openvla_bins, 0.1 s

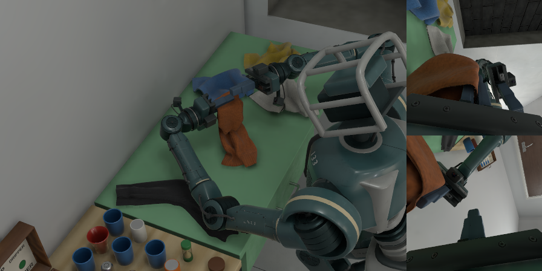R 90 -128 1816, -86 37 -35, 49 39 -78, 0. L 78 -108 1902, 82 -42 39, 11 -55 -83, 4. Base. Camera 2174, -8 -72 -68

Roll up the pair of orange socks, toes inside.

128 128 128 128 128 128 0 123 128 125 128 128 128 0 128 128 128
